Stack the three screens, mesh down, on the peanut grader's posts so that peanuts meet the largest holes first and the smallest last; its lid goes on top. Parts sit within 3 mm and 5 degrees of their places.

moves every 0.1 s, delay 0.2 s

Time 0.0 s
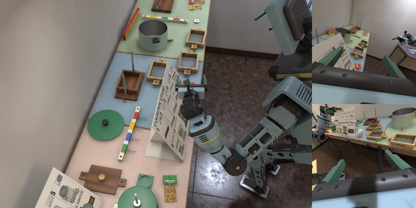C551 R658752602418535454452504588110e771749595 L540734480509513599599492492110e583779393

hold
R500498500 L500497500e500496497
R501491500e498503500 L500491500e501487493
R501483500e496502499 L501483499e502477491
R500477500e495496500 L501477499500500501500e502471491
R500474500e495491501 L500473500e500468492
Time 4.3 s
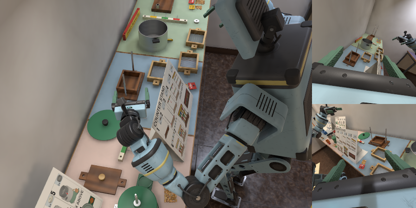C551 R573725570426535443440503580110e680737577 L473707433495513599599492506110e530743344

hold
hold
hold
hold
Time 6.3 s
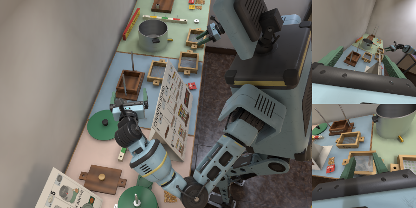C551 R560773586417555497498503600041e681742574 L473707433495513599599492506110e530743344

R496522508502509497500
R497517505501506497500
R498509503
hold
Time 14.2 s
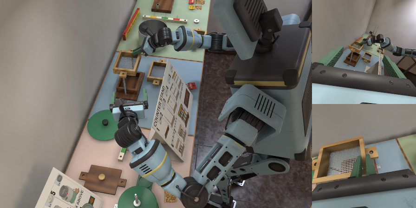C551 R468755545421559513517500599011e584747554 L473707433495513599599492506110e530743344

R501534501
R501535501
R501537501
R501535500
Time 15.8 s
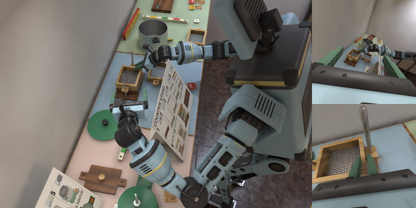C551 R468783546421559514517500599032e589757549 L473707433495513599599492506110e530743345

R500500499
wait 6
R500501500
hold
hold
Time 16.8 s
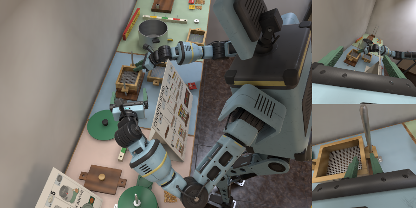C551 R468783545421559514517500599032e589757549 L473707433495513599599492506110e530743345

hold
R508490499
R518483500
R531486510
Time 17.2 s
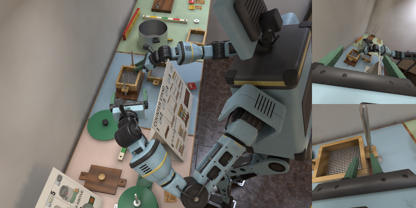C551 R469782545421559513517500599032e590758550 L473707433495513599599492506110e530743344

R541495520500501499503
R545502527
R545507529500501500500
R545511530500502500500
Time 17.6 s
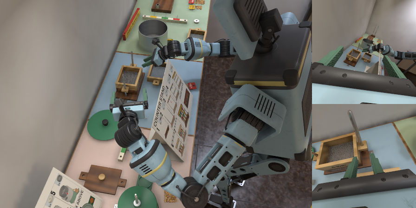C551 R486779552421560514518500598035e604761560 L473707433495513599599492506110e530743345

R543514528
R537515524
R530515520e534497513
R522514515500501500500e525497509
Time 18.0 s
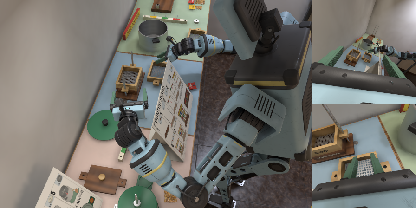C551 R504784564421560516520500598035e623763568 L473707433495513599599492506110e530743345

R515511510
R508506505
hold
hold
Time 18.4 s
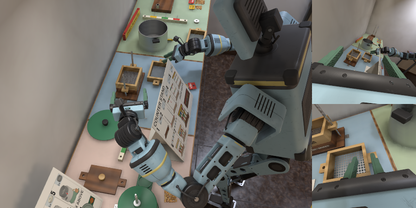C551 R511789569421560516520500598035e631762571 L473707433495513599599492506110e530743345

hold
R499509500500499500500
R499518500
R500519499500499501500
R500514499
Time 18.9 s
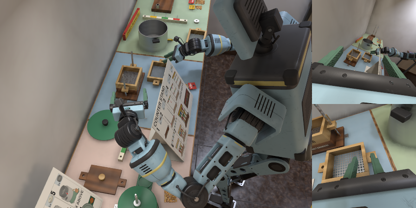C551 R511792569421560516520500598035e632763570 L473707433495513599599492506110e530743345

R501508500
hold
hold
R500500500500500500465
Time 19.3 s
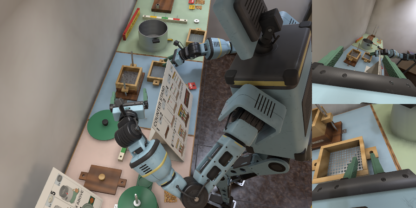C551 R511797569421559515519500598035e632764568 L473707433495513599599492506110e530743345

hold
hold
hold
hold
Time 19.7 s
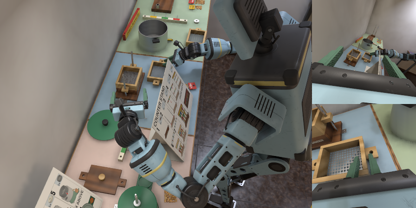C551 R511797569421559515519500598012e632764568 L473707433495513599599492506110e530743345

hold
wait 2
R499488500
R499474500
R497460499
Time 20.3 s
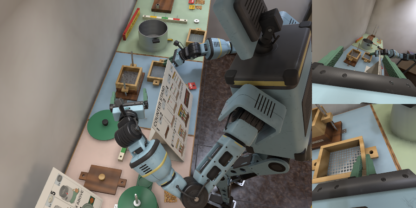C551 R511795568421559515519500598011e632764569 L473707433495513599599492506110e530743345

R495453495
R490450489e482486508
R485452483
R481454480499499500500
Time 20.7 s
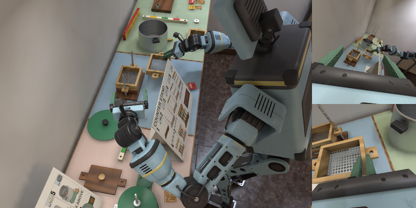C551 R509776566421559516519500598011e627759573 L473706433495513599599492506110e530743345

R479456478
R477458478
R474460478
R467466479499499501500
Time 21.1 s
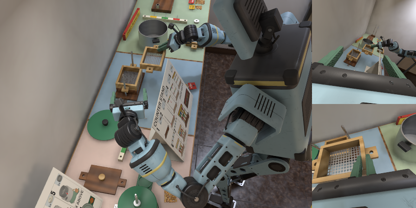C551 R500757557421560515518500598011e612754571 L473707433495513599599492506110e530743345

R461474480
R456485484
R454494487
R459504490500499500500
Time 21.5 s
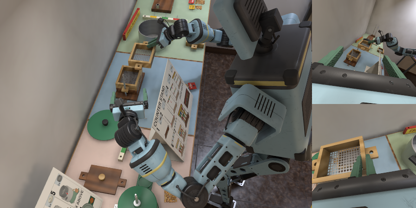C551 R484745549421560514518500598011e593747564 L473707433495513599599492506110e530743345

R468510493
R480514496
R489514498
R495509499
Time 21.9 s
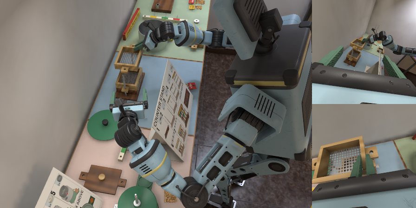C551 R469749545421560514517500599011e583744556 L473707433495513599599492506110e530743345

hold
hold
hold
R501501500
R501503500499501501500
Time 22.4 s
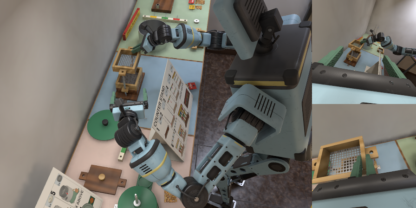C551 R468751545421560514517500599011e583744555 L473707433495513599599492506110e530743345

R501504500
R501504500
R501504500
R500505500
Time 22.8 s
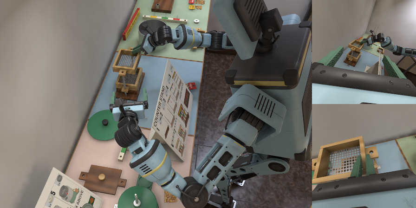C551 R468752545421559514518500598011e583745555 L473707433495513599599492506110e530743345

R500505500
R500504499
R500503500
hold
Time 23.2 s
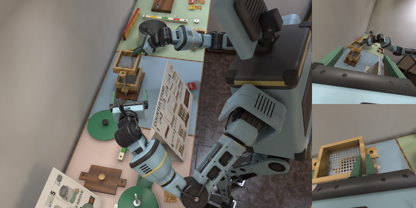C551 R468755545421559514518500598011e584746555 L473707433495513599599492506110e530743345

hold
hold
R501510500
R501522500
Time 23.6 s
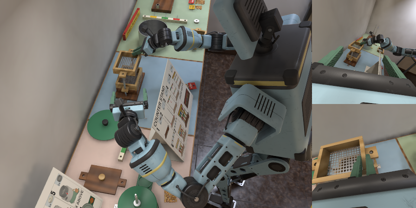C551 R468755545421559514517500598011e584747555 L473707433495513599599492506110e530743345

R501530500
R500530500
R501527500
R501521500
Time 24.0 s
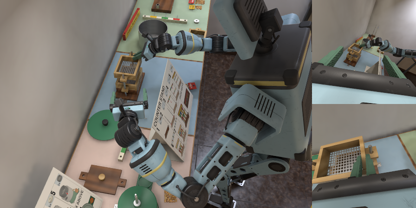C551 R468767545421559514517501598011e586751553 L473707433495513599599492506110e530743345

R501515500
R501511500500500500500
R501506500
hold
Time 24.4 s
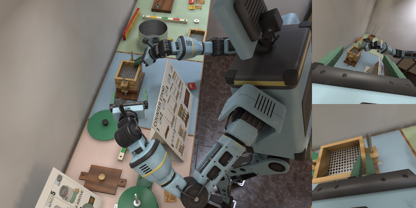C551 R468774545420559514517501599011e588754552 L473707433495513599599492506110e530743345

hold
R500500500
hold
hold
hold
R500500500500500500521
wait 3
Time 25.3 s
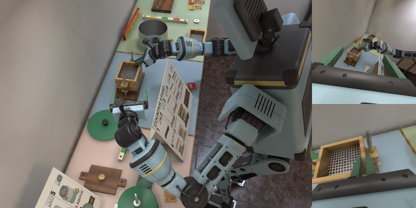C551 R468774545420559514517500599021e588754552 L473707433495513599599492506110e530743345

hold
hold
R508493500
R518486501500500499500
R527486512
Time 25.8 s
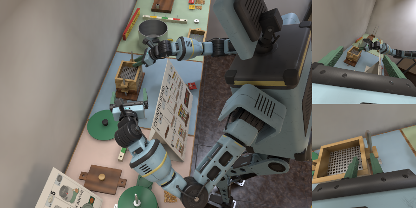C551 R468774545420559514517500599032e589754552 L473707433495513599599492506110e530743345

R533492524
R537500533500501500500
R537504536
R536505537
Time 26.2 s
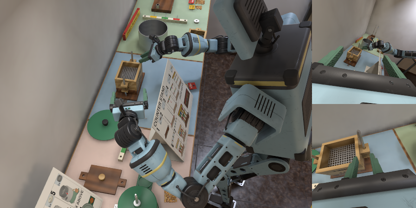C551 R481769552421559514518500598032e601756562 L473707433495513599599492506110e530743345

R536505537
R536506538
R536506538500501500500
R536505537e540489519
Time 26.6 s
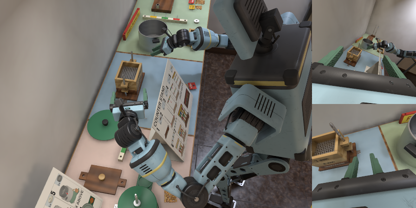C551 R497772568421559515518500598032e618756572 L473707433495513599599492506110e530743345

R536505537500501500503e540486518
R536505538e539485516
R536506537e538484513
R536505537e537481512
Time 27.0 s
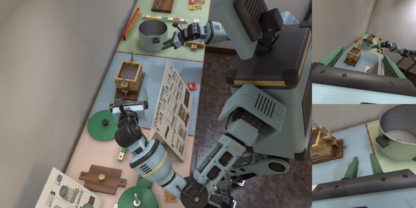C551 R513775585421559516520500598035e636751580 L473707433495513599599492506110e530743345

R536505537501501500500e535479510
R536506537e533478509
R536505538e530476508
R536506538e528475506
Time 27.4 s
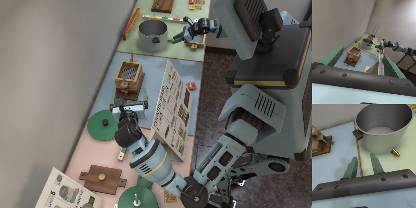C551 R529777601421559517521500598035e651742584 L473707433495513599599492506110e530743345

R536505537500501501500e524475504
R536506536
R536507537
R536508537
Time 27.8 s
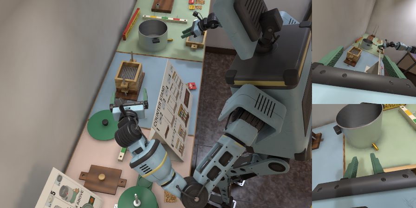C551 R545780617421559517521500598035e662731586 L473706433495513599599492506110e530743345

R536508537
R534509536
R533510534
R530509529
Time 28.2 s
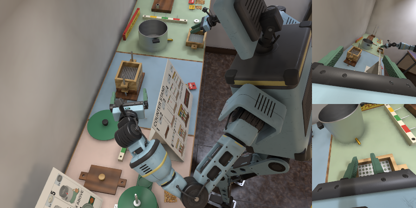C551 R560784634421559517522500598035e667728586 L473707433495513599599492506110e530743345

R525507525
R518505519501501500500
R513504513
R507502507
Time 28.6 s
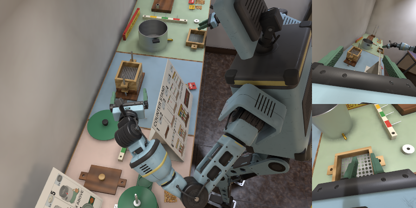C551 R573788646421559517522501598035e668731584 L473707433495513599599492506110e530743345

hold
hold
R499508499499500499500
R499516499
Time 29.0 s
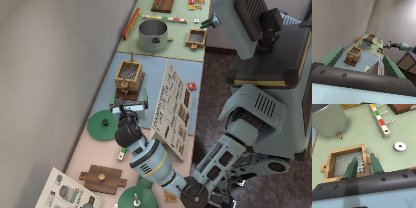C551 R575789649421559518523500597035e668732584 L473707433495513599599492506110e530743345

R500520500
R501518500
R500514500
R500510500
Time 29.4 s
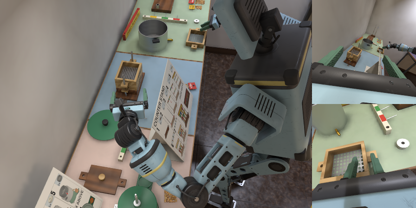C551 R575795649422560518522501597035e666737583 L473707433495513599599492506110e530743345

R500506500
hold
hold
R500500499500501500465
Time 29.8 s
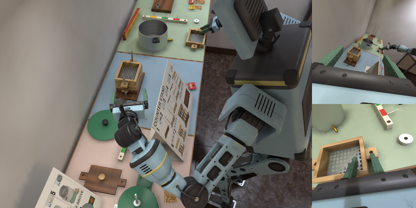C551 R575799649422560518522501597035e664739582 L473707433495513599599492506110e530743345

hold
R500500500
hold
hold
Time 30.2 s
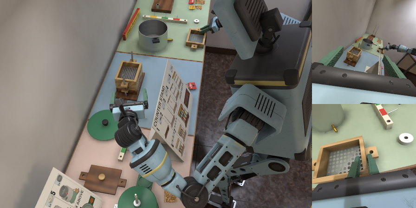C551 R575799648422560518523501597012e665739582 L473707433495513599599492506110e530743345

hold
R499487499
R496474497
R488466487500499500500
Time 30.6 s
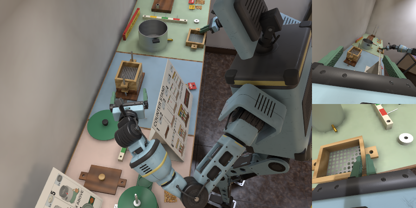C551 R575797648422560518523500597012e666738583 L473707433495513599599492506110e530743345

R480466476
R474469469
R471473465499499501500
R469476463
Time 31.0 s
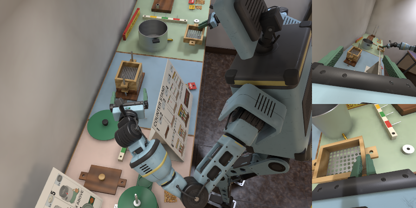C551 R567783639422560518523500597012e669725586 L473707433495513599599492506110e530743345

R469477462499499500500
R469477462499499500500
R469477463499499501500
R468477462499499501500
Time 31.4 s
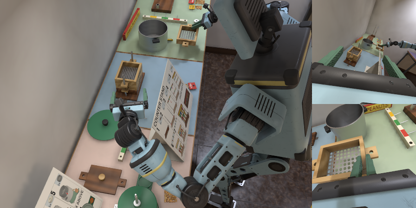C551 R554773623422560517521500598012e668721587 L473707433495513599599492506110e530743345

R469477462
R469477463499499501500
R469477463
R469477463
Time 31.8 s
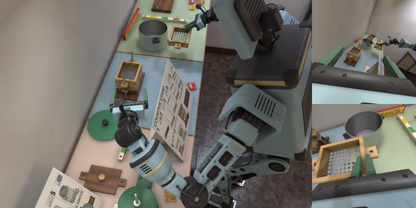C551 R540762607421560516520500598012e661727588 L473707433495513599599492506110e530743345

R469477463
R468478462499499500500
R467480463
R465483463499499501500
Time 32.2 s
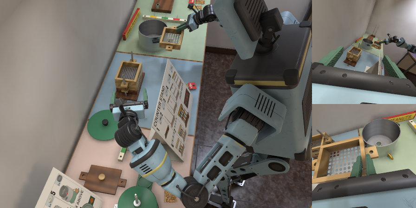C551 R527752590421560515519500598012e646736587 L473707433495513599599492506110e530743345

R463487464
R460490466
R458494467500499500500
R457498469e452502484
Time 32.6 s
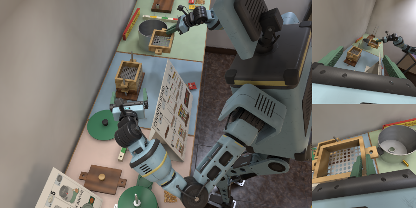C551 R510746575421559515518500598012e625741583 L473707433495513599599492506110e530743345

R456499469499499501500
R457500470
R457500470
R457500470
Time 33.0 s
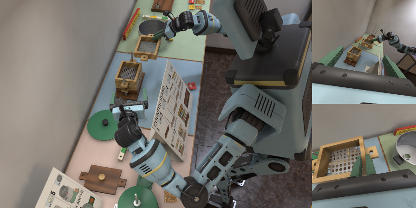C551 R491745561421559514517500598012e604742575 L473707433495513599599492506110e530743345

R459501471
R465506476
R472510481
R481514488
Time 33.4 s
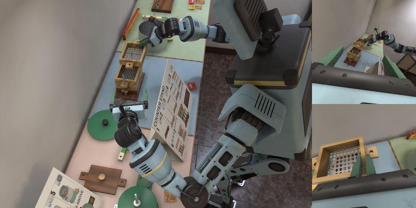C551 R473746549421559514517500598012e587740563 L473707433495513599599492506110e530743345

R490514493
R497510498499499500500
hold
hold
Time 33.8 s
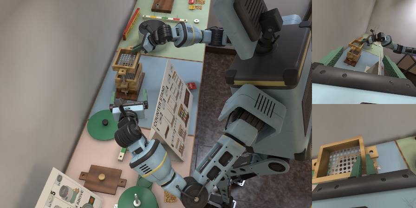C551 R468751545421559513517500599012e583741558 L473707433495513599599492506110e530743344

hold
R500500500
R501502500
R501504500
R501504500
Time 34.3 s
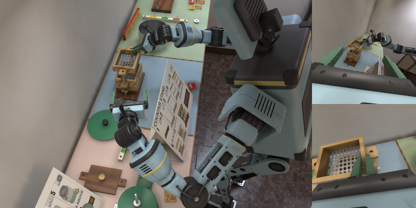C551 R468751545421559513516501599012e584741558 L473707433495513599599492506110e530743345

R500504500
R500505500
R500505499
R501506500500501500500
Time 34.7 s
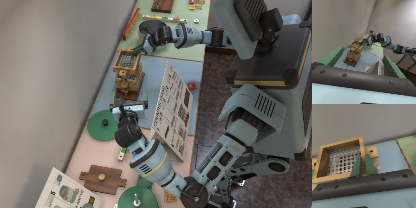C551 R468753545420559513516500599012e584742558 L473707433495513599599492506110e530743345

R500506500
hold
R500500500
hold
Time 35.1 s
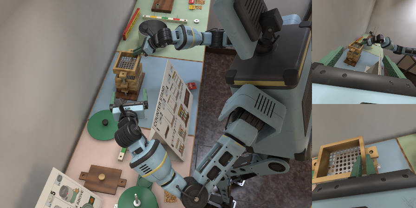C551 R468756545421559514517500599012e584743558 L473707433495513599599492506110e530743345

hold
R500508500
R500517500
R501520500
R501517500
R500513500
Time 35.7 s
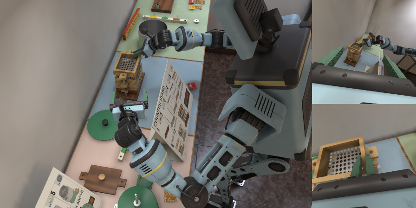C551 R468760545421559514517500599012e585746557 L473707433495513599599492506110e530743345

R500510500
hold
R501502500
hold
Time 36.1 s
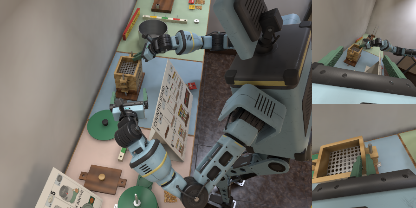C551 R468765545420559514517500599012e586748556 L473707433495513599599492506110e530743345

hold
R500500500
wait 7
R500500500500500500520
hold
hold
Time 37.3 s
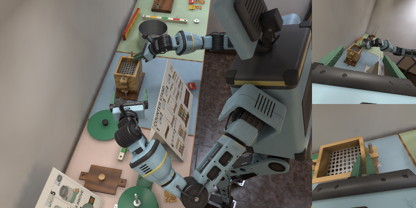C551 R468765545420559514517500599020e586748556 L473707433495513599599492506110e530743345

hold
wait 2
R507493499 L496504496499496499497
R516485499 L492509491498491498492
R526478502 L489513487497487497500
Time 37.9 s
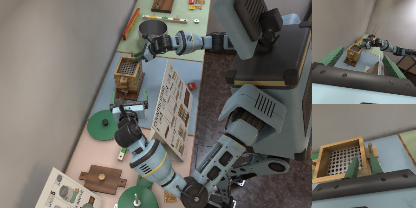C551 R468765545420559514517500599032e587748557 L473707433494513599599492507110e531743344

R534476506500500500508 L487516484496484496495
R539479513 L485517482496483495500
R541482520500500499520 L484517482496483495495
R540485527 L484518481495482495500
